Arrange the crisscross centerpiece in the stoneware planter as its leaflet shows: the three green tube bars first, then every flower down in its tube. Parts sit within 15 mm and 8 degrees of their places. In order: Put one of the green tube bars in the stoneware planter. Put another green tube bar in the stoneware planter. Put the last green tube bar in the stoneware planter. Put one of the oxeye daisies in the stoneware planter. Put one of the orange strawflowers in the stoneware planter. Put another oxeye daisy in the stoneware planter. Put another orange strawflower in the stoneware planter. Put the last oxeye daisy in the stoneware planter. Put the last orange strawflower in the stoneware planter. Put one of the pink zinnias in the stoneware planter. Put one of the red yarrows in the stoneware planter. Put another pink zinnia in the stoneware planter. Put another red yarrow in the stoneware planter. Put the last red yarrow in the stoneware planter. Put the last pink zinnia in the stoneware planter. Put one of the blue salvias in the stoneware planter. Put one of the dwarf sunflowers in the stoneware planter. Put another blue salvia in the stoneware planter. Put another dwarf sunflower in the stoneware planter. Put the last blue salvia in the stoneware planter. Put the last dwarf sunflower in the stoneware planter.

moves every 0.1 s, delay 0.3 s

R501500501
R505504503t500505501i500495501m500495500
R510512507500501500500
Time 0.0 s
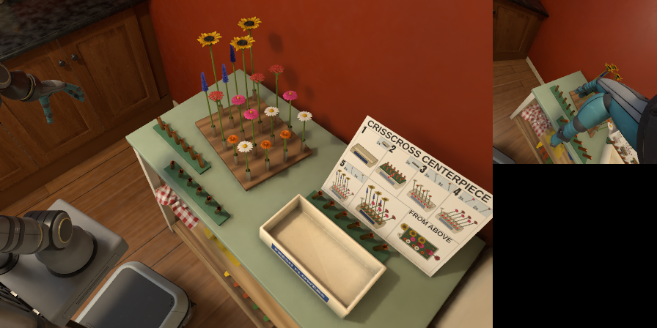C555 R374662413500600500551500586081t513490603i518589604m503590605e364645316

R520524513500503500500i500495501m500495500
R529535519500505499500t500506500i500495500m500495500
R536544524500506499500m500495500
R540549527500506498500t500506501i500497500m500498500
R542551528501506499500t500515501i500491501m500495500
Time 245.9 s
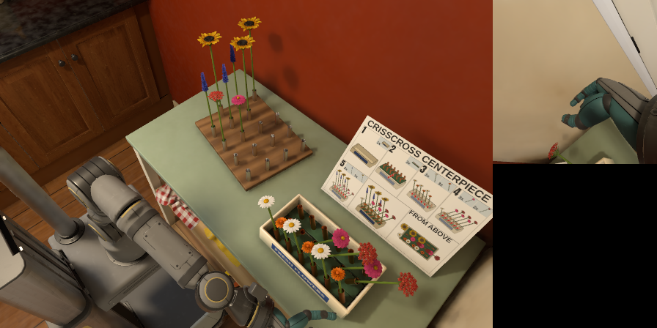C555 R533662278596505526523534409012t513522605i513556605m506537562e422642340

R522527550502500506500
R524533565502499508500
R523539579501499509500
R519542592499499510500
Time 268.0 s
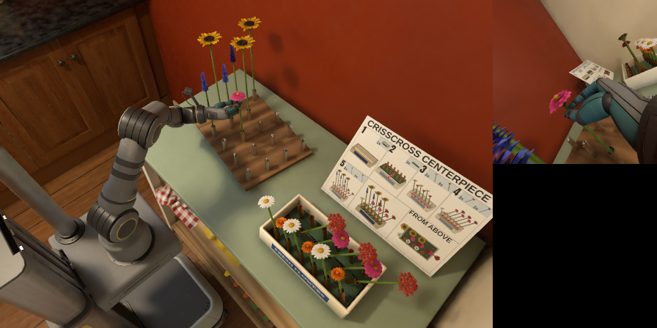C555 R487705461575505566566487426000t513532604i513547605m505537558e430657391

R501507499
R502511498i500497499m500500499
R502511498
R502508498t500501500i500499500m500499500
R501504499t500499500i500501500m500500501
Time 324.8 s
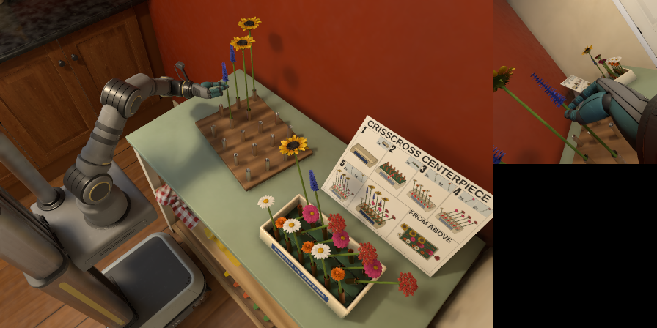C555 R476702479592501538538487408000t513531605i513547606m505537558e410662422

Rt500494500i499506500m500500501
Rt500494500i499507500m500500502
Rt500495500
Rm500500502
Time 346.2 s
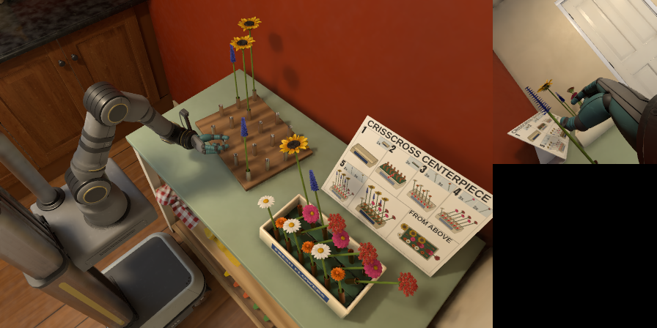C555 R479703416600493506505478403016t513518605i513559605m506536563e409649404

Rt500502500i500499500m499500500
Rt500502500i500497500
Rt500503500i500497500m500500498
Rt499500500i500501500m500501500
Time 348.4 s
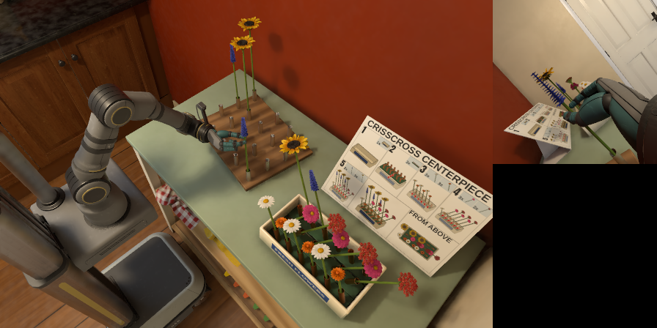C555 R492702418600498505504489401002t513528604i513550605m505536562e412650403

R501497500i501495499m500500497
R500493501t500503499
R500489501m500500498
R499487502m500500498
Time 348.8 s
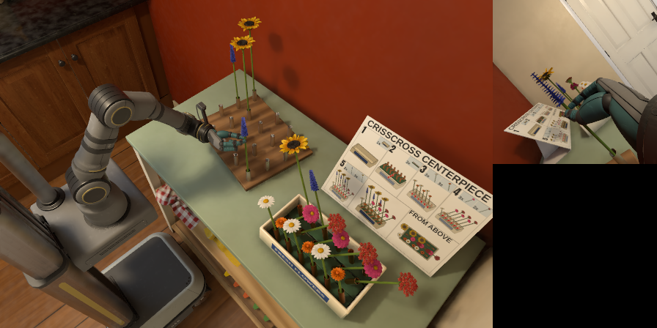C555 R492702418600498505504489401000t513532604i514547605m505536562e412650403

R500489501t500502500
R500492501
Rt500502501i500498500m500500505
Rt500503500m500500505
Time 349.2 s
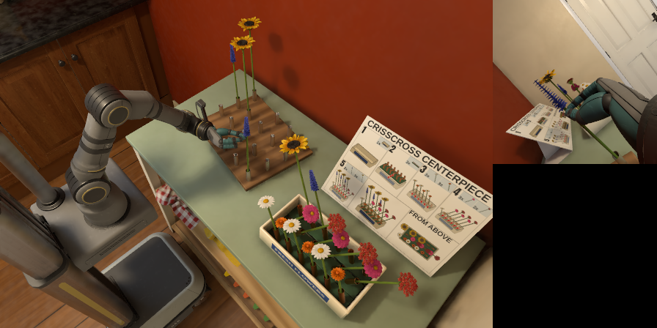C555 R492700419600498505504489401000t513534603i514544605m505537558e410649402

Rt500501500i500499500
Rt500504499i501496499m500500499
Rm500500497
R501501500
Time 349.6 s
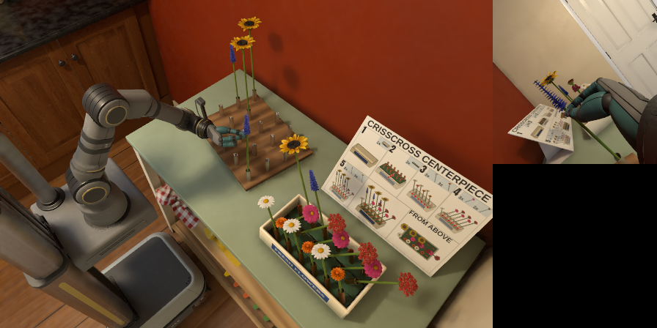C555 R492698419600498505504489401000t513534605i514544606m505536562e409649401

R501505499i500495499m500500498
R501508499t500504499m500500498
R501511499
R501511499
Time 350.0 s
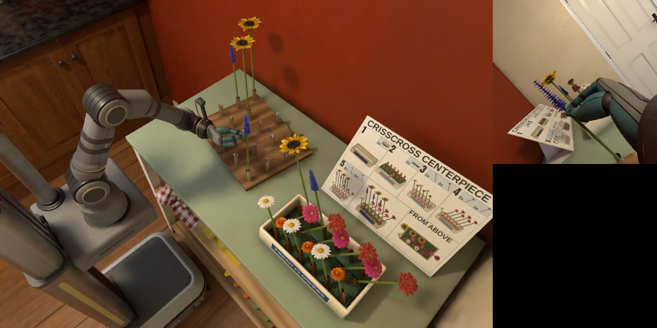C555 R492698419600498505504489401000t513535605i514544606m505536560e409649401

Rt500499499i500501499m500500501
Rt500492500i499508500m500500503
Rt500489500i498514501m500500504
Rt500490500i499511500m500500502
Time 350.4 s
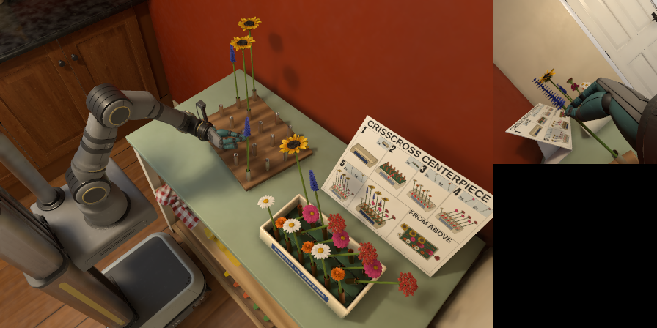C555 R492701419600497505504489401000t513534605i514543606m505536558e411650402

Rm500500502
hold
hold
R499500500
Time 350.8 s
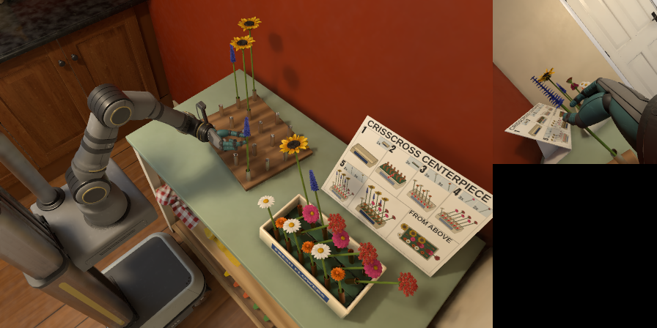C555 R492702419600498505504489401009t512524605i513555606m505536562e411650403

R493501499
R486501499
R479502499
R475502499
R475502498
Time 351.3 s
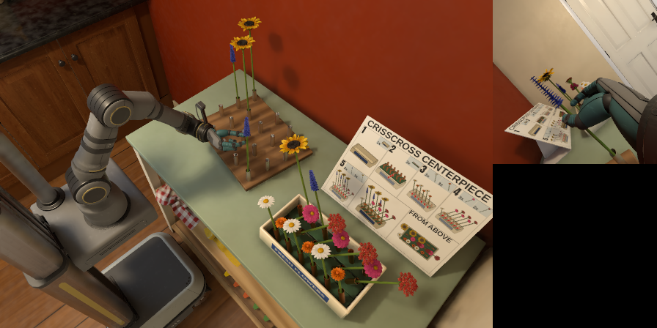C555 R491702418600498505504489401011t513523604i513556605m505536563e411650403

R478502498
hold
hold
R499500500
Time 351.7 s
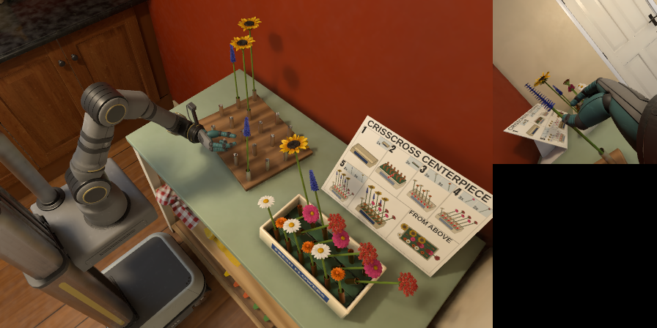C555 R484703418600498505505489401011t513523604i513556605m505536563e408649402

hold
hold
R510499500500501502500
R519498500500501503500
R528498500500501504500
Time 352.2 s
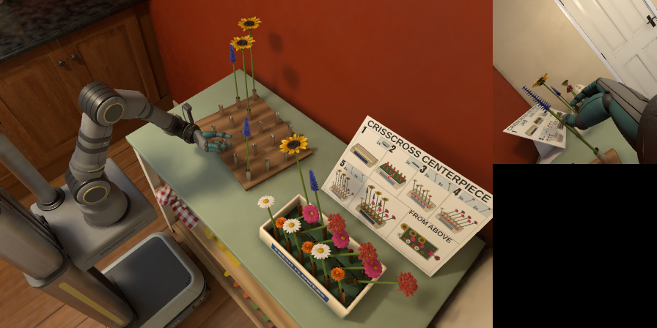C555 R481703418600498505504489401011t513523604i513556605m505536563e407648402

R530498501500500504500
R529498501
R526499501
R518499500
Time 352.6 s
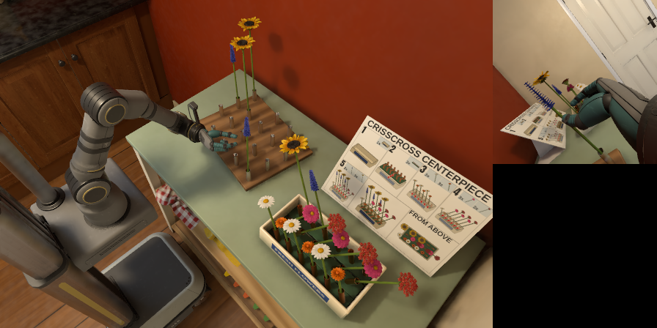C555 R487703418600500504504489401011t513523604i513556605m505536563e408648402

hold
hold
Rt500503500i500498500
Rt500505500i500496500
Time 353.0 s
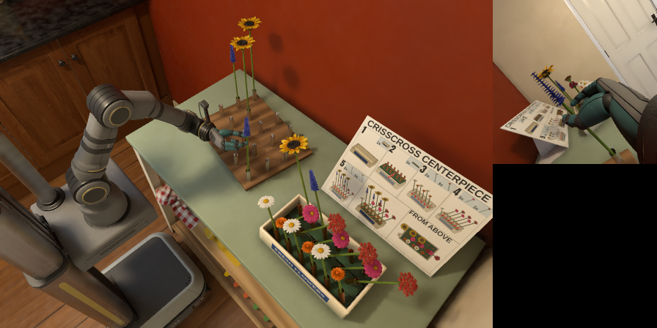C555 R494702418600502504504489401011t513523604i513556605m505536563e411650402

Rt500505500i500496500
Rt500504500i500496500
Rt500504500i500496500
Rt500504500i500496500
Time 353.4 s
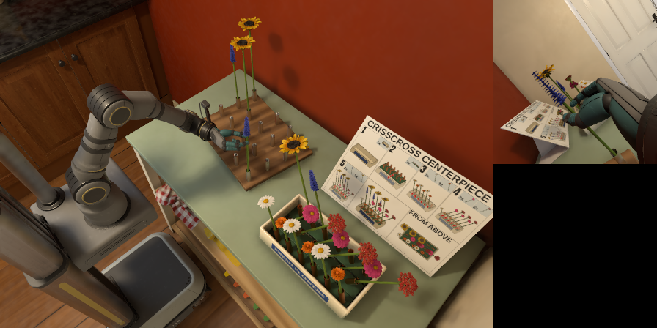C555 R494702418600502504504489401007t513526604i513554605m505536563e411650402

Rt500501500i500499500
Rt500504499i500496499m500500498
Rt500501500i500499500m500500499
Rt500503499i500496499m500500499
Rm500500498
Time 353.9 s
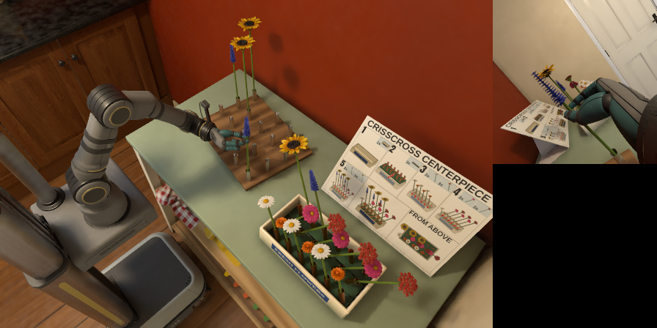C555 R494702418600502504504489401000t513531604i513549605m505536562e411650402

R500496500t500503499m500500497
R500491501
R500487501m500500498
R500486501
R501490501m500500499
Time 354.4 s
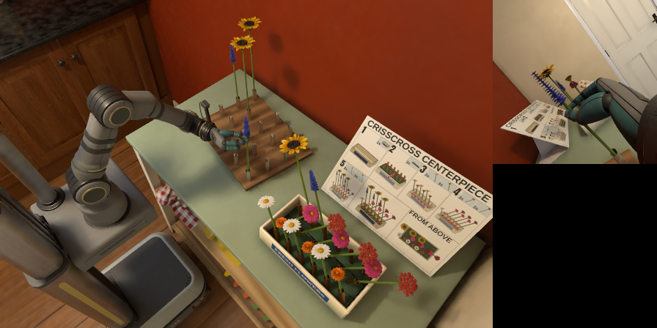C555 R494702418600502504504489401000t513532604i513547605m505537560e411650402

hold
hold
hold
hold
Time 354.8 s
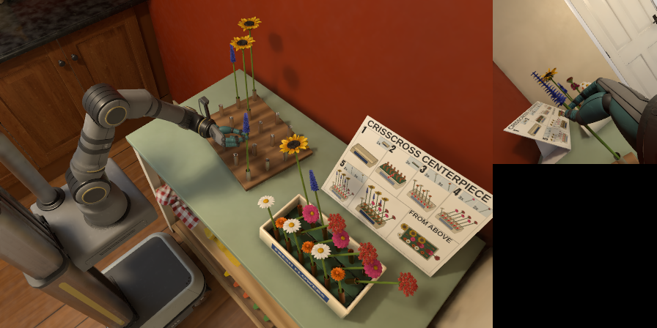C555 R494698419600502504504489401000t513532604i513547605m505537558e409648401

R500490501
R500479502
R500466504
R500459504
R501462503498500498500
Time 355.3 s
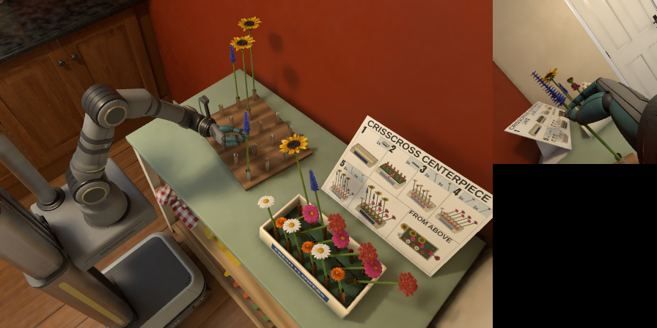C555 R494698419600502504504489401000t513532604i513547605m505537558e409648401

R504470499497500496500
R514484490494500492500
R525496479491500489500
R537507467489499486500
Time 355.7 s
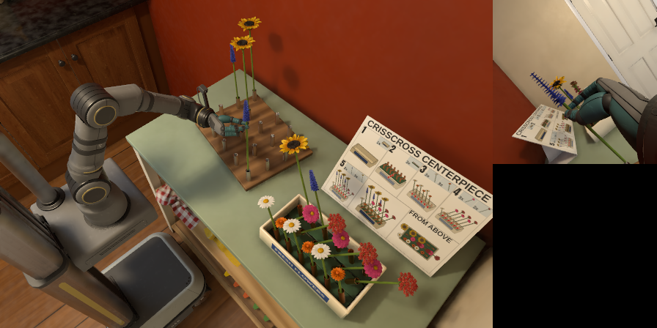C555 R494686420600502504504489401000t513532604i513547605m505537558e404645398

R545514458487499484500
R548519454487498484500
R547522454488498486500
R539522461491498489500
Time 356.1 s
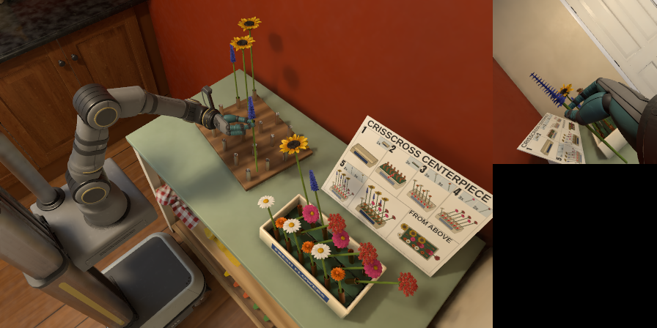C555 R500683415600492504503480402000t513532604i513547605m505537558e407646398

R528521470494498493500
R516515482
hold
hold
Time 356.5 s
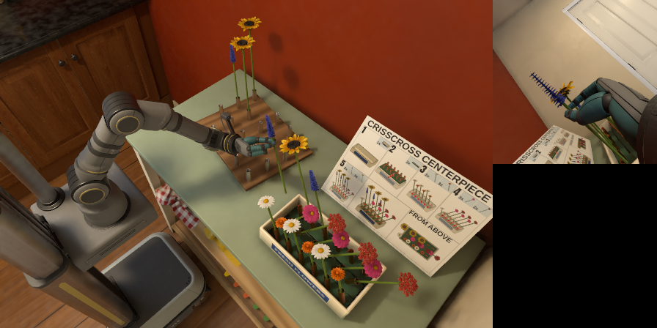C555 R515688402597477508500467405000t513532604i513547605m505537558e420655399

hold
hold
R503502498501499498500
R505505497502499497500
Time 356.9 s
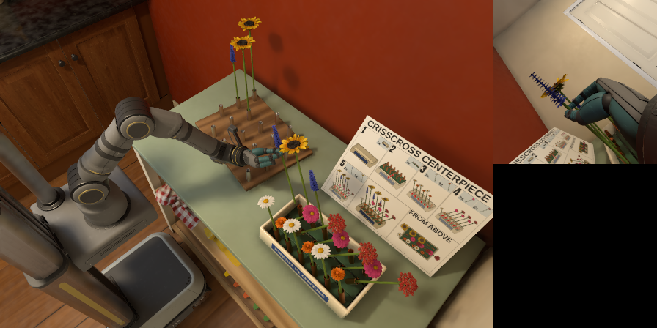C555 R519692397596475510500465406000t513532604i513547605m505537558e425658399

R506509496
R506512495502499498500
R505514495
R506514494
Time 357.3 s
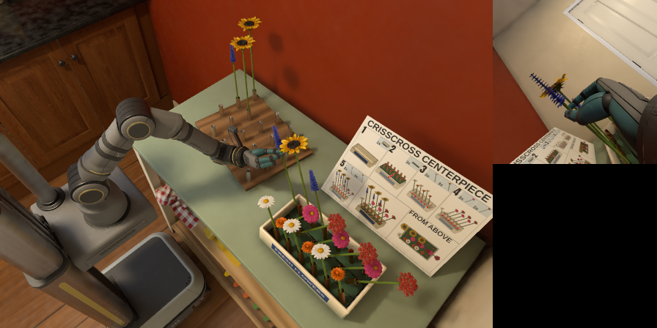C555 R519693397596473510500466406000t513532604i513547605m505537558e425659399

R506515494
R507516492501500501500
R509515490503501503500
R511514489504501504500
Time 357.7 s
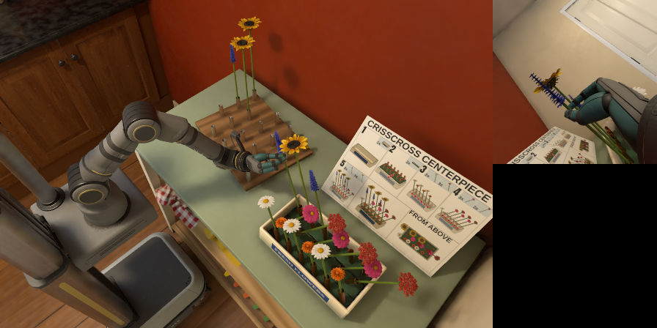C555 R521696395595471510500467406000t513532604i513547605m505537558e428662400

R511513489505501504500
R510513490504501503500
R507510493
Rt501503499
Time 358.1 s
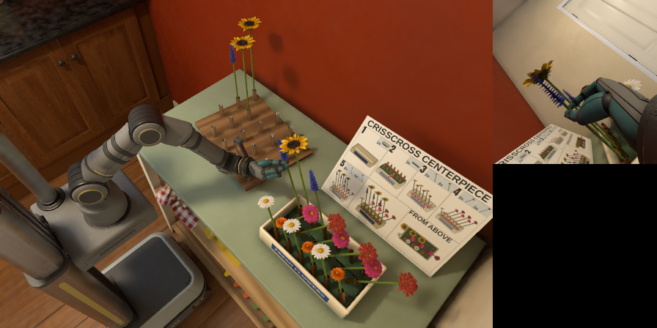C555 R523701393596472510500469405000t513532604i513547605m505537558e431665399

R501502498501500501500
hold
hold
hold
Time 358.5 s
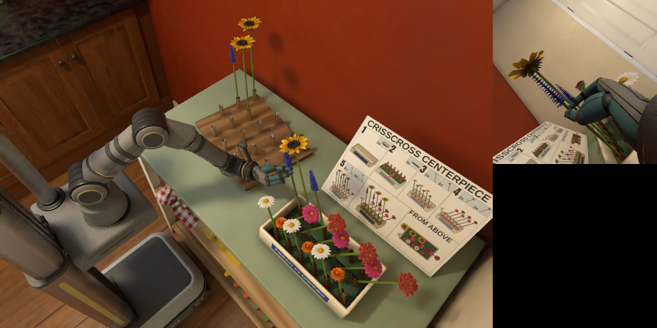C555 R526705390597475507500473404000t513532604i513547605m505537558e433667399

Rt500501500i500499500
Rt499500500i500499500
Rt500499500i500501500
Rt500498500i500502500
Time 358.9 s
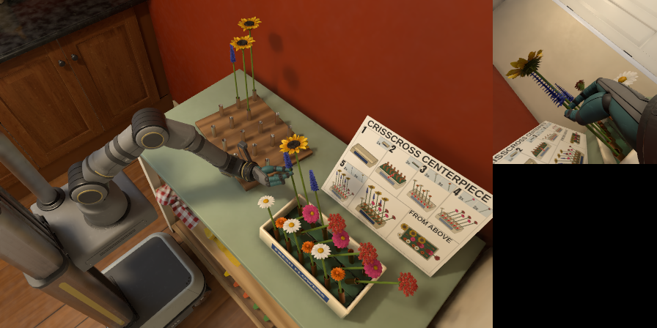C555 R526705389597476507501473404000t513532604i513547605m505537558e433667398

Rt501498500i500503500
Rt500497500i499503500
Rt500496500i499504500m500500502
hold
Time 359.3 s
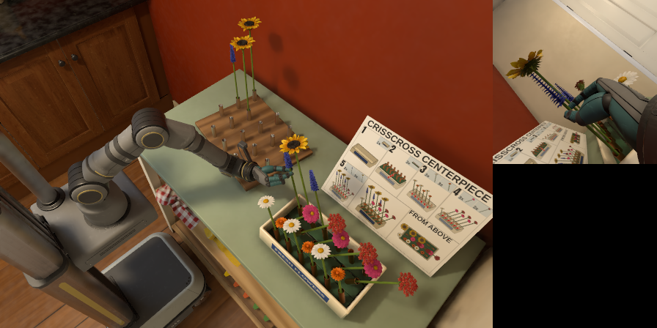C555 R526705390597476507501473404000t513530604i513549605m505537558e433667398

hold
Rm500500502
R496501500t500499500i500501500
R488503499m500500502
R478506499
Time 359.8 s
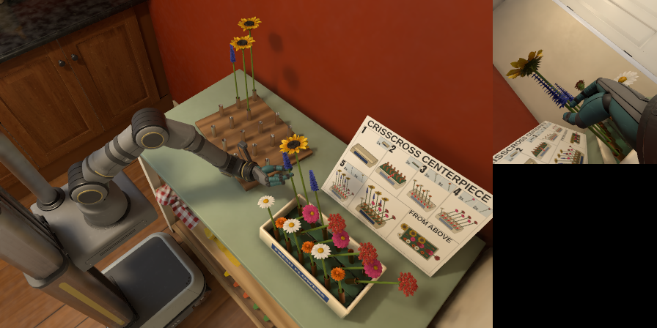C555 R526705390597476507501473404006t513526604i513553605m505537560e433667398

R469508498
R467507501500499500500t500497500i500503500
R471504508499498501500e491489499
R475498521499494503500i500502500
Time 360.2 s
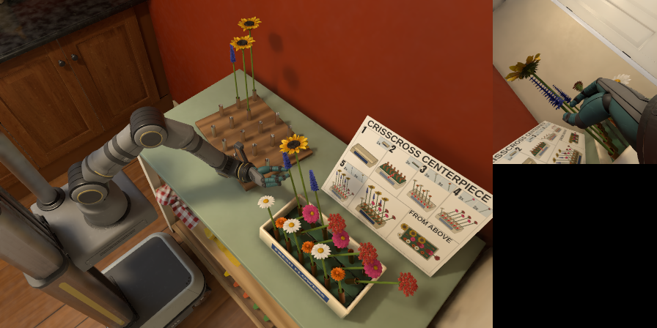C555 R522706389597476507501473404007t513525604i513554605m505537562e432666398

R477492538499490505500
R477487552498486507500
R477484563498483509500
R478483567498482510500
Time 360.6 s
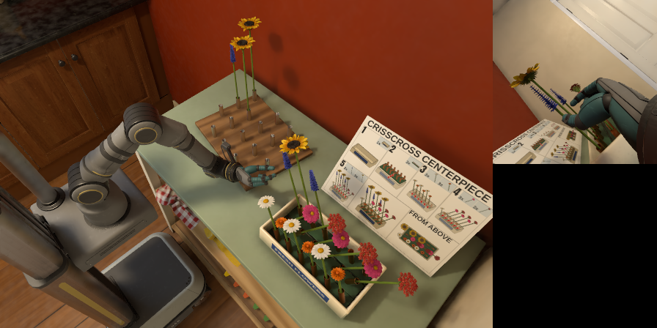C555 R514708391597477510503473404011t513523604i513556605m505537562e429662398

R479482568498482510500
R480482569498481510500
R480482568497481510500
R480481569497480510500
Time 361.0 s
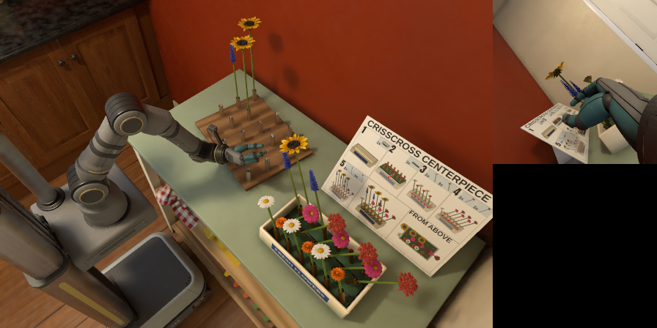C555 R506703412595487528524472407011t513523604i513556605m505537562e420655400

R480481568498480510500
R480480568498479510500
R481480568498479510500
R481479568497478511500
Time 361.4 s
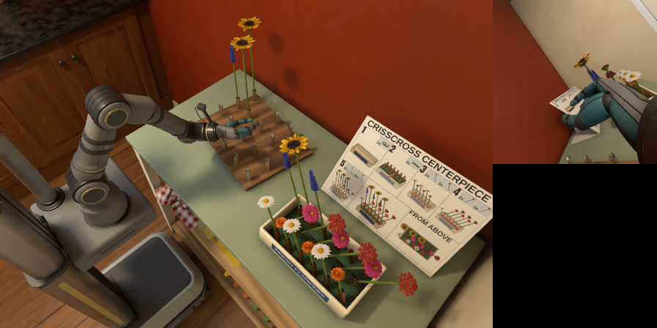C555 R499698435588498547545474415011t513523604i513556605m505537562e411649400

R481479568497478511500
R483480566497477512500
R485482563498477512500
R491485553498479511500
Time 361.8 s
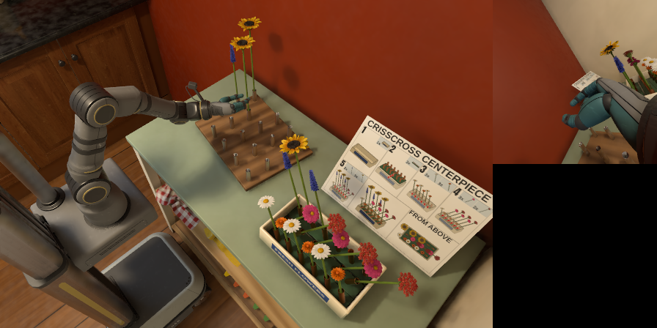C555 R493693454577507564563478426011t513523604i513556605m505537562e404645399

R496490539498482509500
R500494524498487506500
hold
R502499504
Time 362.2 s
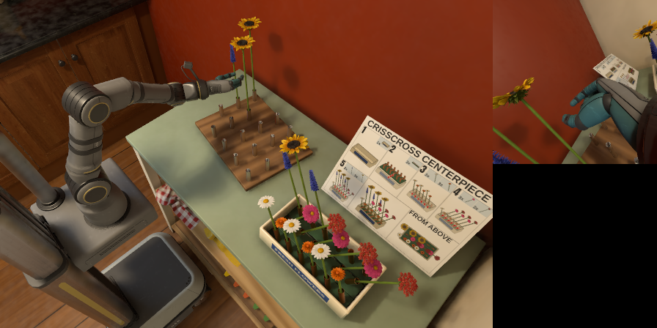C555 R487687475558518580582485444011t513523604i513556605m505537562e400644398

hold
hold
hold
R505501506
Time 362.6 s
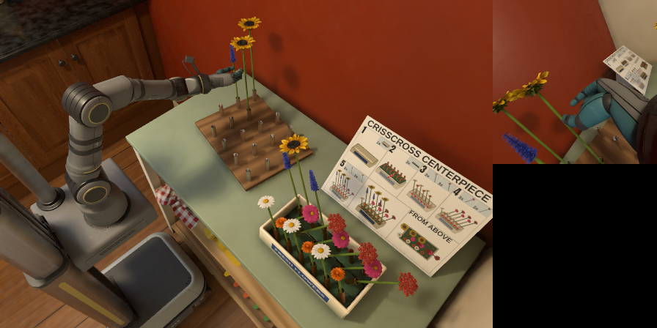C555 R487686481547522585588488454011t513523604i513556605m505537562e400644398

R509501512
R512502518
R513501520
R512501520
R510501518
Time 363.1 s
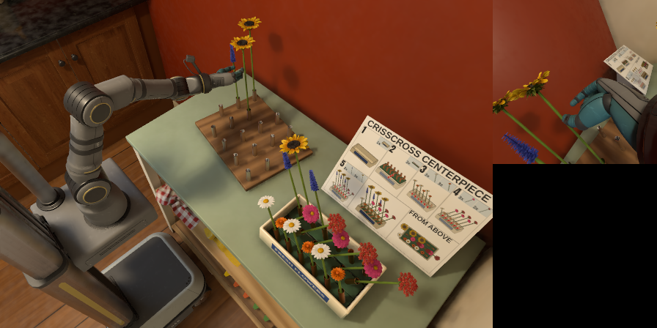C555 R487686482547522585588488454011t513523604i513556605m505537562e402645399

R507501513
hold
hold
Rt500502500i500498500
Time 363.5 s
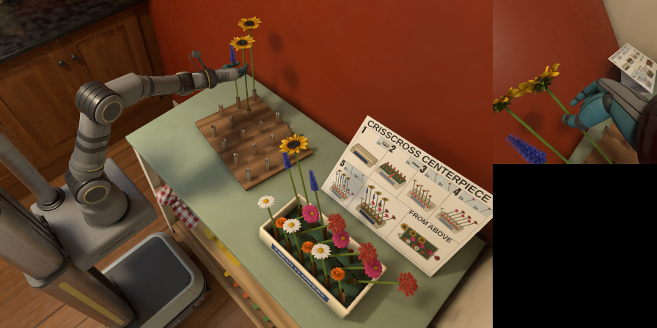C555 R491686489547522585588488454011t513523604i513556605m505537562e406648403

Rt500504500i500495500
hold
Rt500503500i500495500
Rt500503500i500495500
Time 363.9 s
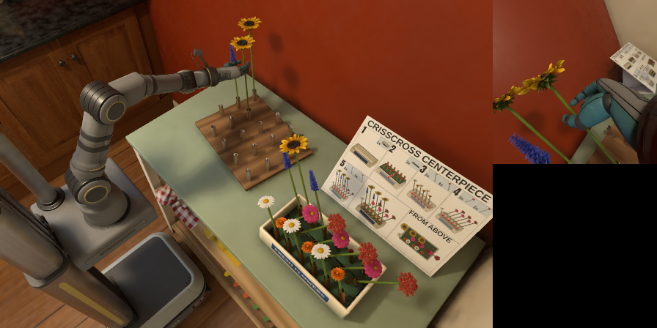C555 R492687491547522585588488454011t513523604i513556605m505537562e407649404

Rt500503500i501495500
Rt500503500
Rt500503501i500499500
Rt500499500i500498499
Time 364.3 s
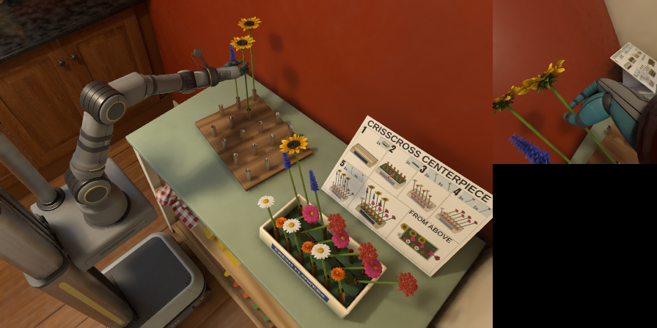C555 R492687491547522585588488454003t513527604i513550606m505537562e407649404

Rt500502499i500495498m500500499
R501499500m500500497
R500495500t500503499i501495499
R500491501m500500497
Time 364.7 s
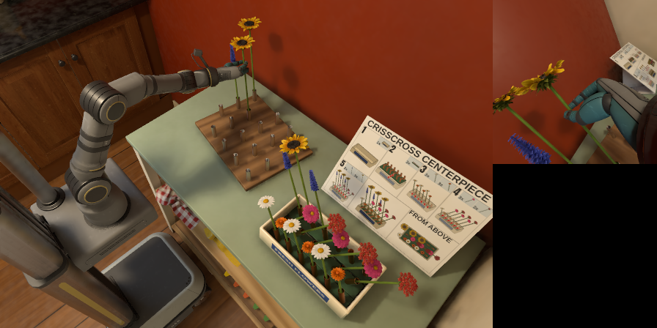C555 R492687491547522585588488454000t513530605i513548606m505537562e407649404

R499487501
R499486501
Rm500500499
R500494500t500499501i500501501m500500504
